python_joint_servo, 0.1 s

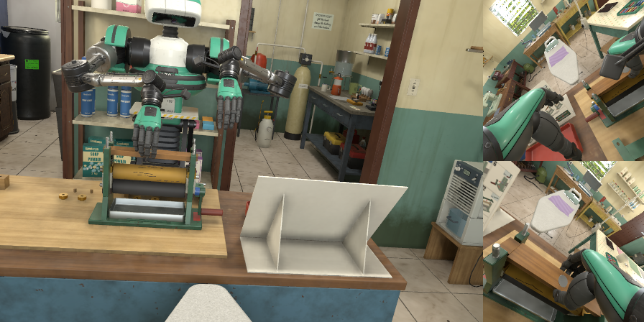R joints 73 19 -74 83 39 -79 61, 577 -3 236, 1 -1 -100, 100 1 1, 34, tips 15 22 124, 22 71 126, 4 71 125, -12 71 122, -28 68 109. L joints 72 57 -59 114 57 -85 51, 501 201 334, 0 0 -100, -100 0 0, 96, tips 15 12 123, 22 -104 125, 4 -107 125, -12 -107 121, -28 -105 102. Torso joints 427. Base. Camera 1789 88 630, -94 14 -31, 11 99 12
right.servo_j([1.269, 0.325, -1.289, 1.447, 0.685, -1.384, 1.062])
right.gripper.move(0.034)
right.move_thumb(0.015, 0.022, 0.124)
right.move_index(0.022, 0.071, 0.126)
right.move_middle(0.004, 0.071, 0.125)
right.move_ring(-0.012, 0.071, 0.122)
right.move_little(-0.028, 0.068, 0.109)
left.servo_j([1.252, 0.994, -1.034, 1.992, 0.999, -1.476, 0.890])
left.gripper.move(0.096)
left.move_thumb(0.015, 0.012, 0.123)
left.move_index(0.022, -0.104, 0.125)
left.move_middle(0.004, -0.107, 0.125)
left.move_ring(-0.012, -0.107, 0.121)
left.move_little(-0.028, -0.105, 0.102)
torso.move(0.427)
base.move(0.000, 0.000, 0.000)

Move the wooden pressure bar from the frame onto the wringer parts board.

right.servo_j([1.308, 0.321, -1.257, 1.456, 0.717, -1.433, 1.041])
right.gripper.move(0.019)
right.move_thumb(0.018, 0.056, 0.112)
right.move_index(0.020, 0.052, 0.120)
right.move_middle(0.004, 0.061, 0.122)
right.move_ring(-0.012, 0.067, 0.121)
left.servo_j([1.252, 0.994, -1.034, 1.993, 1.000, -1.476, 0.891])
left.move_index(0.022, -0.106, 0.125)
left.move_little(-0.028, -0.104, 0.102)
